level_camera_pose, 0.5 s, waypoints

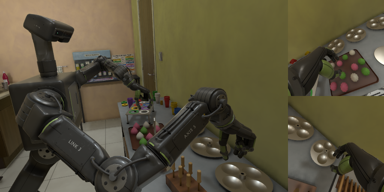R 254 336 497, -2 100 0, 94 1 33, 32, tips 15 23 124, 24 70 125, 7 70 125, -10 40 66, -21 39 60. L -18 304 931, 4 98 -21, -98 -1 -21, 35, tips 15 -22 124, 24 -71 125, 6 -72 126, -10 -41 66, -21 -39 59. Base. Camera 479, -2 25 97, 100 7 0
R563584374498600500594501533032t500500500i500500500m500500500r500500500l500500500 L496576483504598479402499479035t500500500i500500500m500500500r500500500l500500500 B500500500

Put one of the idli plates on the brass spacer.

R581603388499600501593501537032t500499500i500501500 L489561516502600492409499459034t501500500r500500499l500500499
